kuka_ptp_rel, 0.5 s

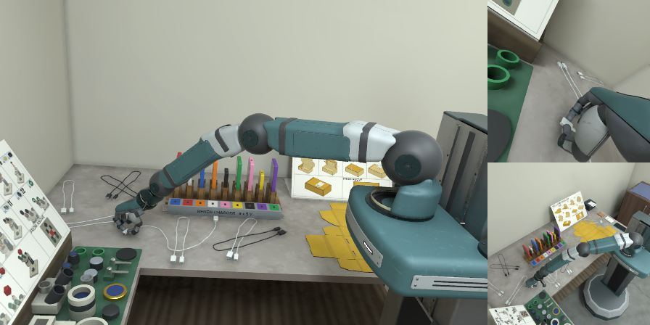R joints 32 88 45 7 0, 704 -380 2, 5 -2 -100, 85 -53 5, 2, tips 17 34 107, 18 57 109, 6 45 63. Torso joints 767. Base. Camera 466 742 707, -9 -93 -37, -99 6 10

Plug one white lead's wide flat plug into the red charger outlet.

PTP_REL {A1 0.03, A2 -6.57, A3 6.72, A4 -0.13, A5 -0.02}
GRIP(21.5)
SET_thumb({thumb_x -1.5, thumb_y -19.9, thumb_z 4.5})
SET_index({index_x -2.7, index_y 21.8, index_z 3.9})
SET_middle({middle_x 0.0, middle_y -2.2, middle_z 7.2})
